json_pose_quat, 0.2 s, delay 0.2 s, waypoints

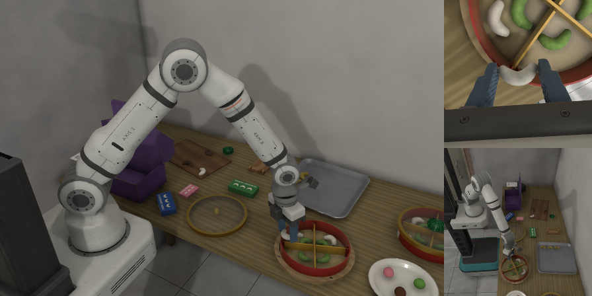R 360 -428 69, 6 -7 -100, -53 -85 3, 46. Base. Camera -420 -696 835, 74 45 -51, 50 -87 -4
{"arm": {"position": [0.360, -0.428, 0.069], "rotation": [0.024, 0.961, -0.274, 0.037], "gripper": 0.046}, "base": [0.000, 0.000, 0.000]}

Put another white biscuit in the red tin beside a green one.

{"arm": {"position": [0.332, -0.462, 0.062], "rotation": [0.006, 0.971, -0.237, 0.012], "gripper": 0.045}}
